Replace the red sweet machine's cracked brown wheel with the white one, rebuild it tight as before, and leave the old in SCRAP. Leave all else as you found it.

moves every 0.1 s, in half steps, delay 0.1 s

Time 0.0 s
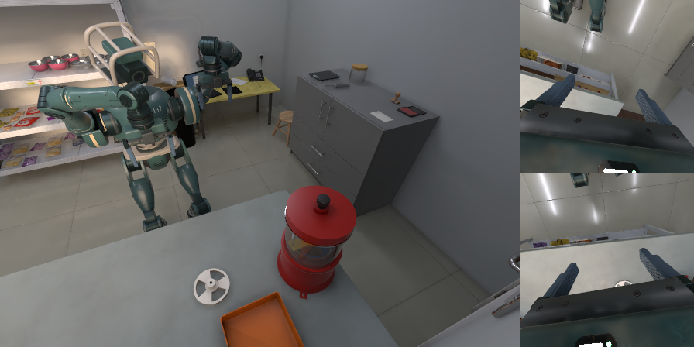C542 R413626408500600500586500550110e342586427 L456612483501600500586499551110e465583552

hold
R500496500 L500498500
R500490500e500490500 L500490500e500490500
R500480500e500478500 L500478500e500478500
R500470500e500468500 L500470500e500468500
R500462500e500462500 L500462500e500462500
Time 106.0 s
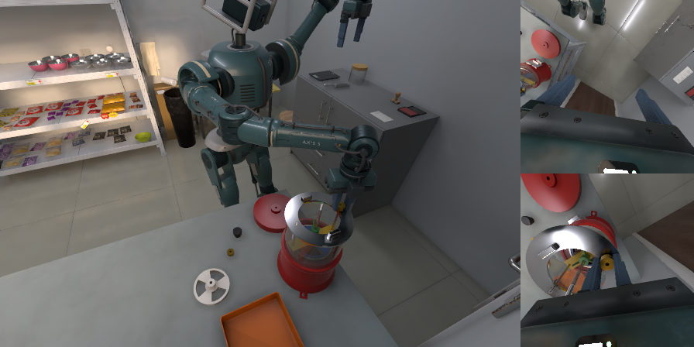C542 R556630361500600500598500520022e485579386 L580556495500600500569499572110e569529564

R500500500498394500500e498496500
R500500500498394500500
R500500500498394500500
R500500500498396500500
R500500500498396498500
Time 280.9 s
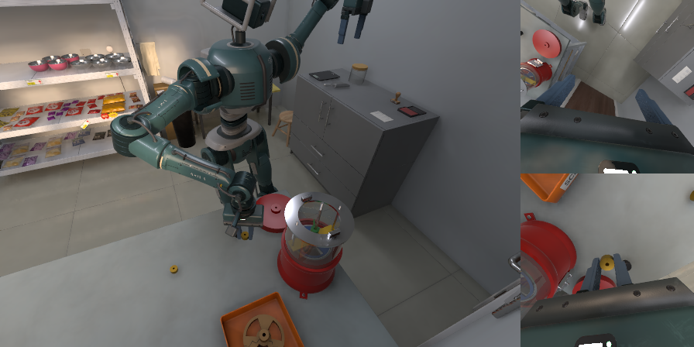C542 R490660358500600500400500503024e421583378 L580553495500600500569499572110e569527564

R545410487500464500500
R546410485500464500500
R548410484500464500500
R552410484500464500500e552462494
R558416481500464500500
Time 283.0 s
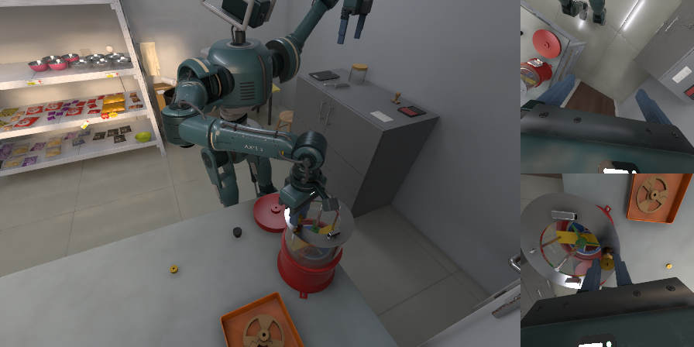C542 R524626347501600500425501434024e455573375 L580553495500600500569499572110e569527564

R500506500e502496500
R500508500e502494500
R500508500498500500500
R500508500
hold
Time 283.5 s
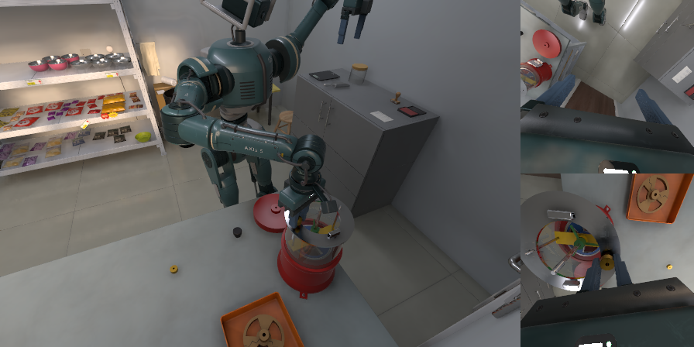C542 R524628347501600499425500434024e454572375 L580554495500600500569499572110e569526564

hold
R500500500500508500500
R500502500500540500500
R500504500500574500500
R500504500502590500500
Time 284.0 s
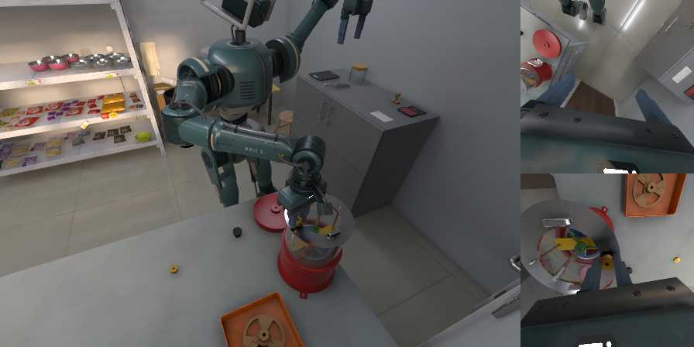C542 R524628347501600499413500451024e454573375 L580553495500600500569499572110e570526564

R500506500502594500500
R500504500502594500500
R500504500502594500500
R500504500502594498500
R500504500500594498500
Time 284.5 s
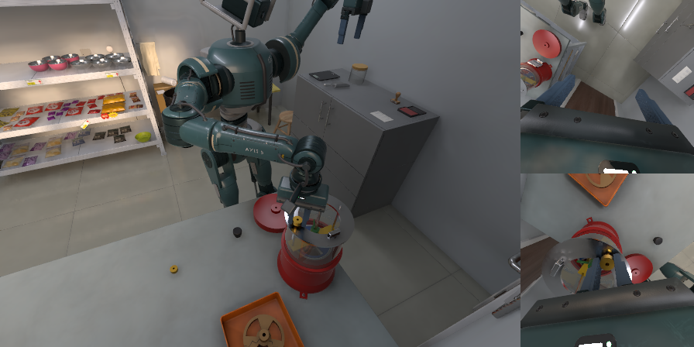C542 R524629347500600500407500536024e455574375 L580554495500600500569499572110e570526564

R500504500500596500500
R500504500500594500500
R500504500500594498500
R500504500502594498500
R500504500500594498500
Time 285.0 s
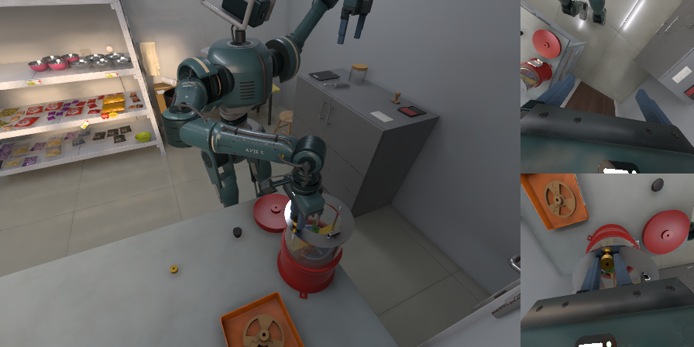C542 R524629347500600499471501596024e455575375 L580553495500600500569499572110e570526564

R500504500500594500500
R500504500502594500500
R500504500500594500500
R500504500500594500500
R500504500502594498500
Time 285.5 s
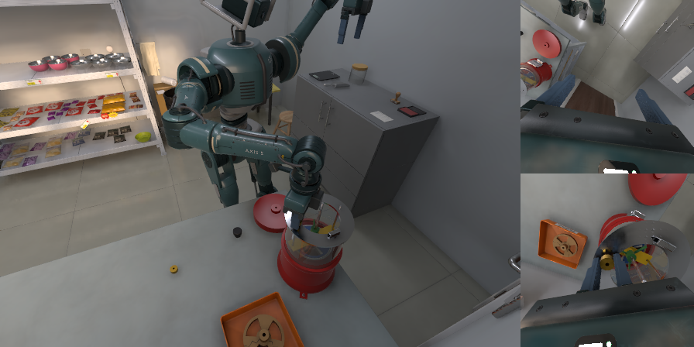C542 R524629347500600499556501583024e455575375 L580553495500600500569499572110e570526564

R500504500502594498500
R500504500502594500500
R500504500502594500500
R500504500500594498500
R500504500500594498500
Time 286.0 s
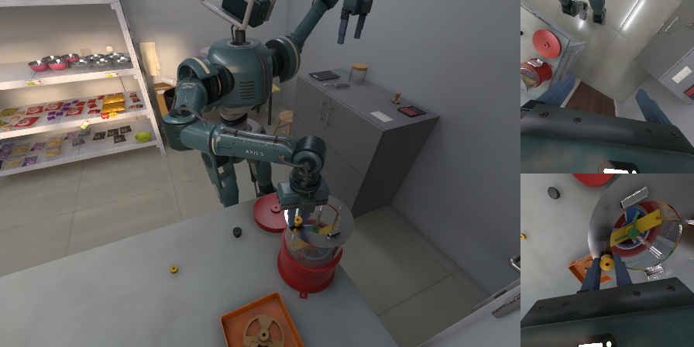C542 R524629347500600499600500508024e455576375 L580553496500600500569499572110e569526564

R500504500502594498500
R500504500502594498500
R500504500502594498500
R500504500502594498500
R500504500500594500500
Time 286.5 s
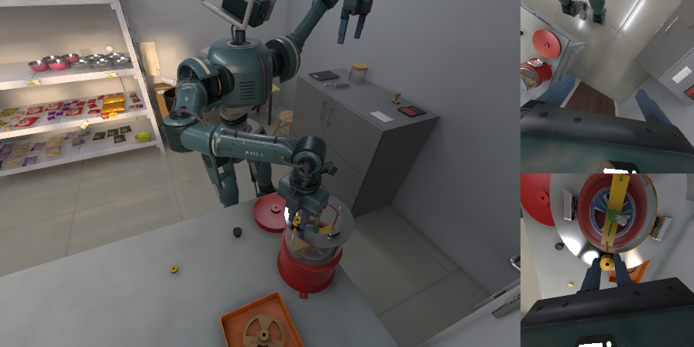C542 R524629347500600500569500427024e455578375 L580553495500600500569499572110e569526564

R500504500500596500500
R500504500500586498500
R500504500500550500500
R500504500500516500500
hold
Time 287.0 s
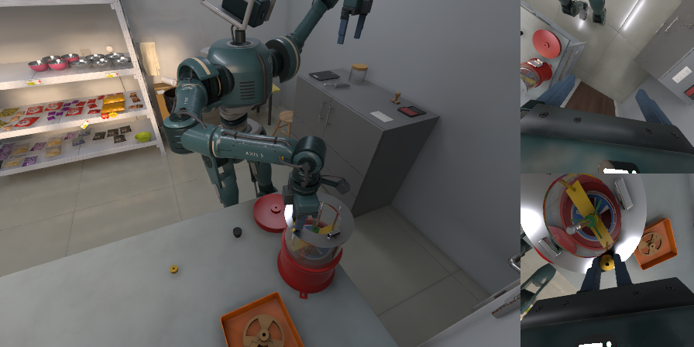C542 R524629347500600500508499400024e455579375 L580553495500600500569499572110e569526564

hold
R500500500500500500500
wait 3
R500500500500500500510
hold
hold
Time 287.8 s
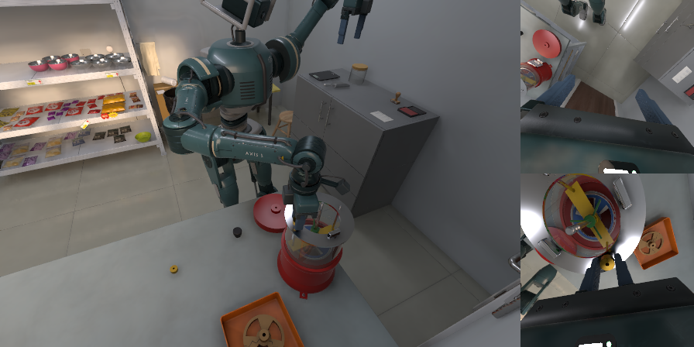C542 R524629347500600500507500400031e455579375 L580553495500600500569499572110e569526564

hold
R500500500500494500500
R500502500500458500500
R500504500500420500500
R500502500500402500500
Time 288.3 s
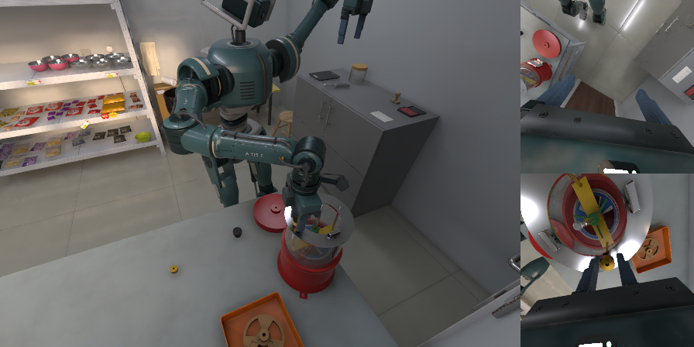C542 R524629347500600500529500404034e455579375 L580553495500600500569499572110e569526564

R500500500500396500500e500496500
R500500500500398500500
R500500500498396500500
R498502500498398500500
R500500500500396500500
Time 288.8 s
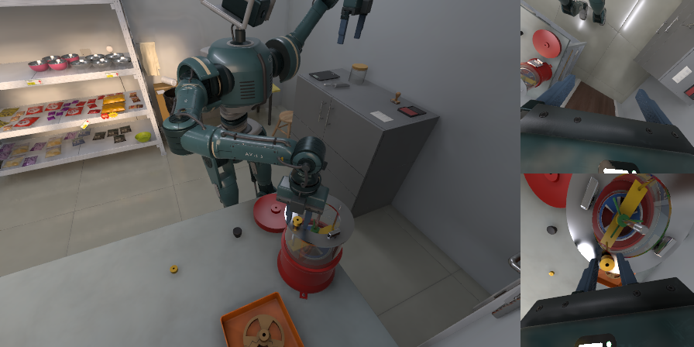C542 R524629347501600499595499470034e455579375 L580554495500600500569499572110e570526564

R500500500500396502500e500496502
R500500500498398502500
R500498500500396500500
R500498500500396500500 L500498500
R500500498500398500500e502498500
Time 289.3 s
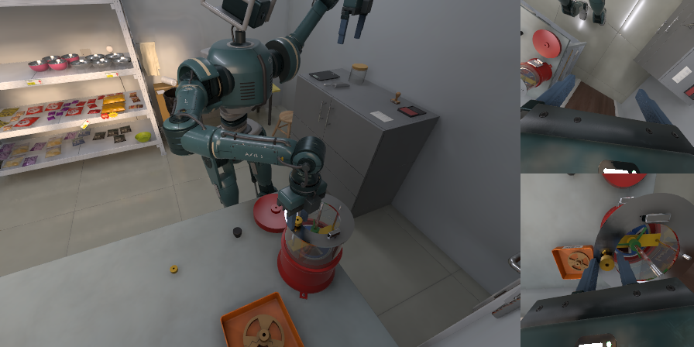C542 R524629347500600500577500563034e455579375 L580553495500600500569499572110e569527564

R500500500500398500500
R500500502498396500500
R500502500498396500500e498496500
R500500500500398500500
R500500500500398500500
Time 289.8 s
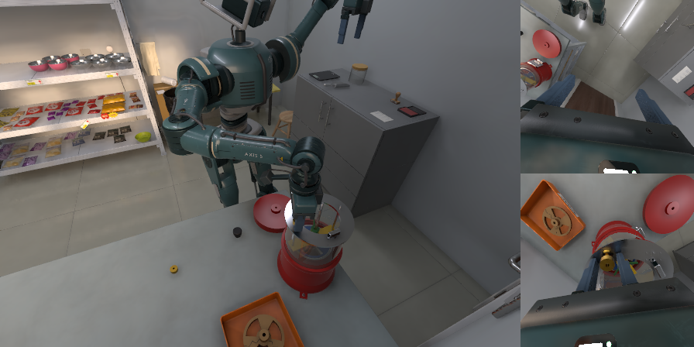C542 R524629347501600500491501600034e454579375 L580553495500600500569499572110e569526564

R500500500498396502500
R500500500498396500500
R500500500500398500500e502494500
R500500498500396500500
R500498500498398500500
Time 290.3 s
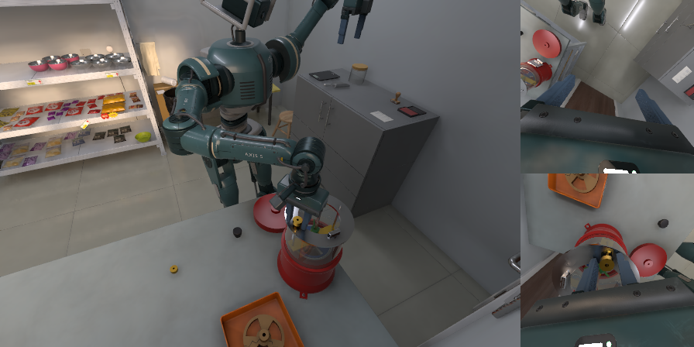C542 R524629347500600500412500548034e454579375 L580553495500600500569499572110e570526564

R500500500498398500500
R500500500500396500500
R500500500500396500500e502494500
R500500500498398500500
R500500500498402500500
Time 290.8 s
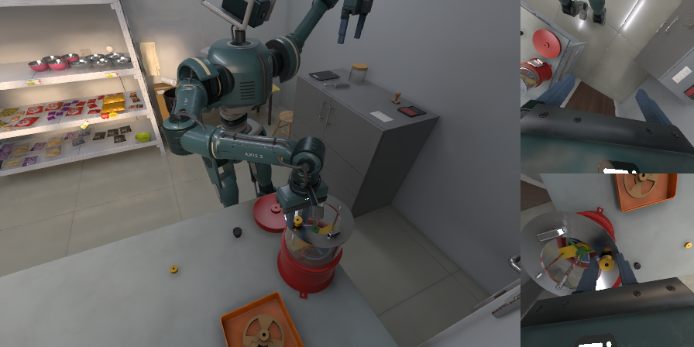C542 R524629347501600500411500453034e455579375 L580553495500600500569499572110e569526564

R500502500500436500500
R500500500500476500500
hold
R500500500500500500466
R500500500
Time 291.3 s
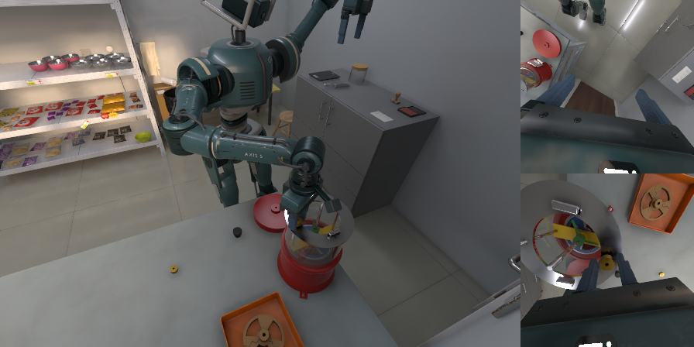C542 R524629347501600499436500424034e454579375 L580553495500600500569499572110e569526564

hold
hold
R500500500500506500500
R500500500500540500500
R500500500500580500500
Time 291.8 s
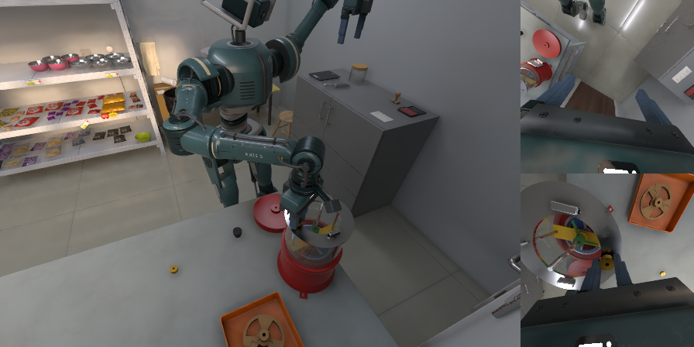C542 R524629347501600500431500427024e454580375 L580553495500600500569499572110e569526564

R500500500500598500500e502496500
R500500500502602500500
R500500500502602500500
R500500500502604500500e502498500
R500500500500604498500 Le500504498
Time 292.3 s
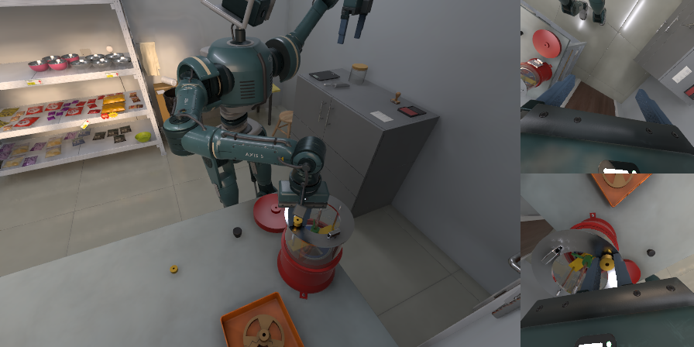C542 R524629347500600500401500512024e455580375 L580553495500600500569499572110e570526564

R500500500500604498500e496494501
R500500500502602500500
R500500500502602500500
R498500500500602498500
R498500500500604498500
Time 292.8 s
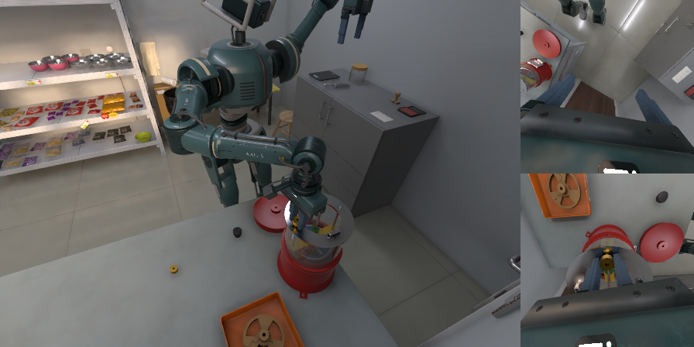C542 R524629347500600499454501589024e455579375 L580553495500600500569499572110e569527564

R498500500502604500500e498498500
R498500500502604500500
R498500500500604500500
R498500500502602500500
R498500500502602498500e500496498
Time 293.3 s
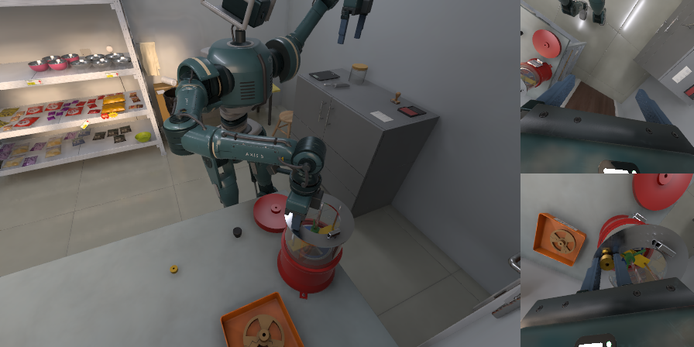C542 R524629347500600499549501587024e455579375 L580553495500600500569499572110e570526564

R498500500500604500500
R498500500502604500500
R498500500502602500500
R500500500500604500500
R500500500500602498500
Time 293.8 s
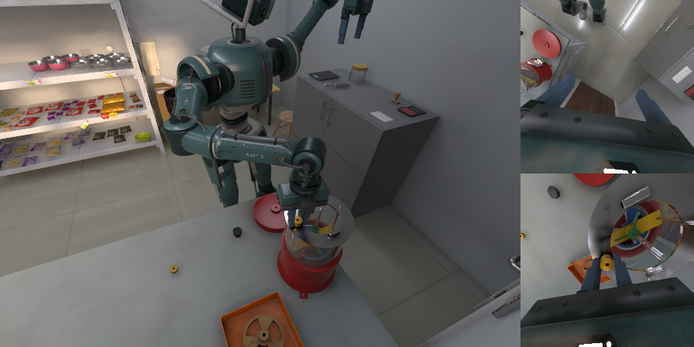C542 R524629347500600499600500508024e455580375 L580553495500600500569499572110e570526565

R500500500502604498500
R500500500502604498500
R500500500500602498500
R500500500500604500500
R500500500500604498500
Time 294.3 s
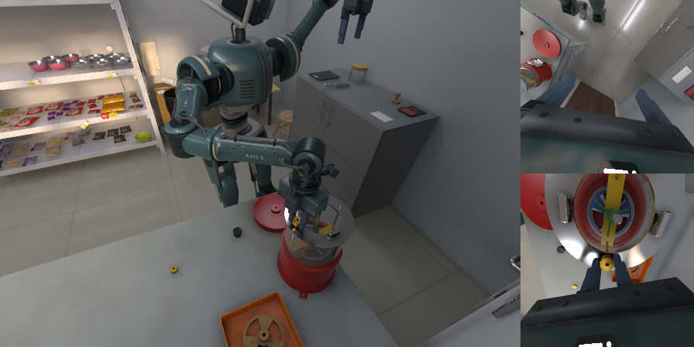C542 R524629347500600500563500422024e455581375 L580553495500600500569499572110e570526565

R500500500500598498500
R500500500500564500500
R500500500500524500500
hold
hold
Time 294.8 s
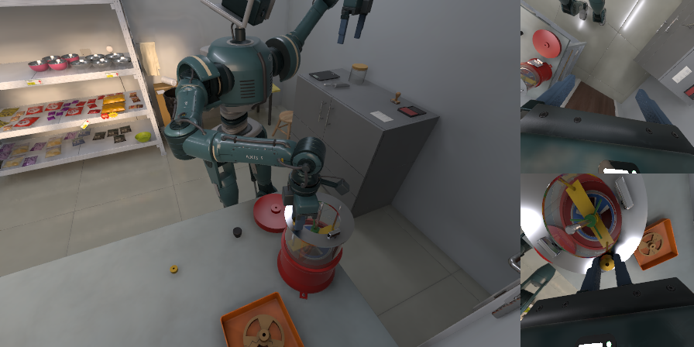C542 R524629347500600500509500400024e455583375 L580553495500600500569499572110e570526564

R500500500500500500510
hold
hold
hold
R500500500500480500500
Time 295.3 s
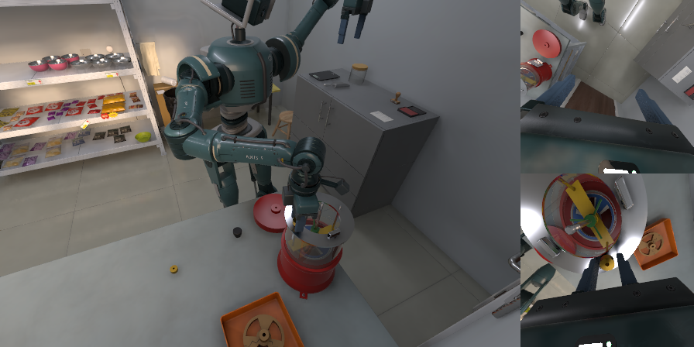C542 R524629347500600500509500400034e455583375 L580553495500600500569499572110e570526564

R500500500500440500500
R500500500500408500500
R500500500500398500500
R500500500498398500500e498492498
R500500500498396500500
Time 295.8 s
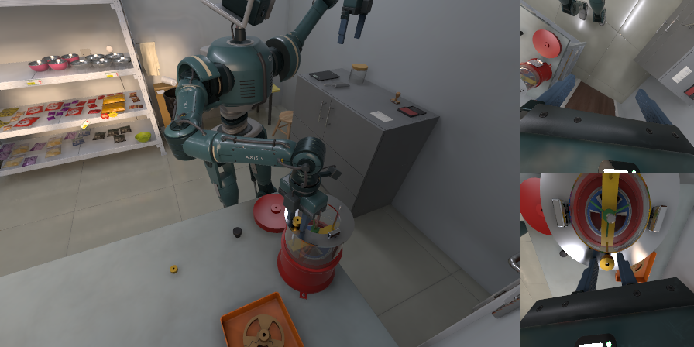C542 R524629347500600500571500429034e455583375 L580553495500600500569499572110e570526564

R500498500500396500500
R500500500500398500500
R500502500500398500500
R500500500500396502500e502492500
R500500500498396502500
